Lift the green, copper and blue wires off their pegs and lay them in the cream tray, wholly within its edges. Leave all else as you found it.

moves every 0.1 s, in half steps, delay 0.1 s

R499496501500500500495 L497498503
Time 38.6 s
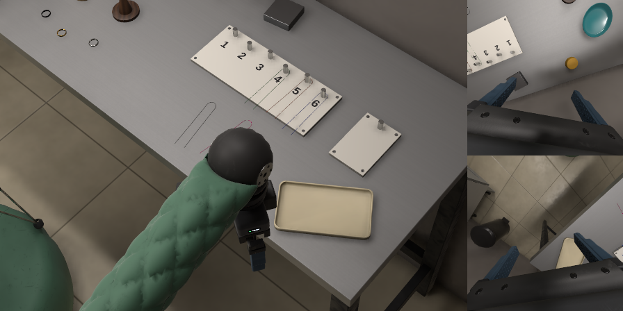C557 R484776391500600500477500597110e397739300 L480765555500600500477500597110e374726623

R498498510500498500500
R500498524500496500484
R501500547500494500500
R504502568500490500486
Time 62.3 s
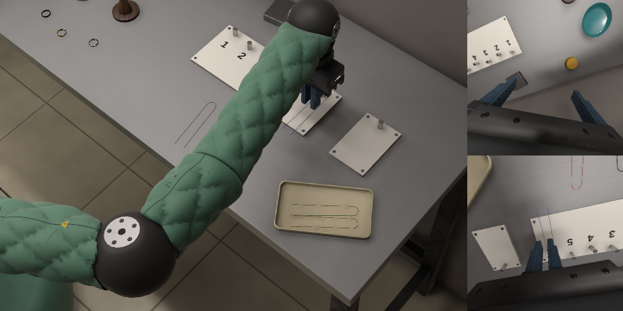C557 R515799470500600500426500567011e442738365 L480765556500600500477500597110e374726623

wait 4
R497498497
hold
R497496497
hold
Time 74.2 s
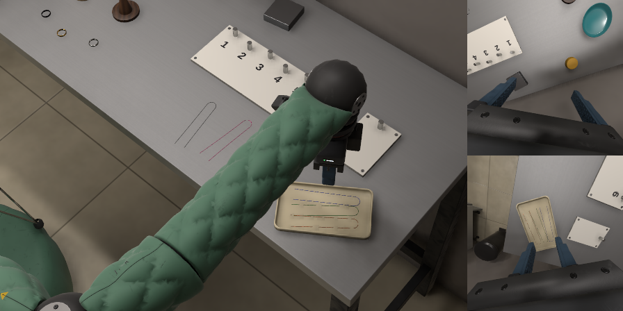C557 R519779421500600501520499598040e425731333 L480765555500600500477500597110e374726623

done
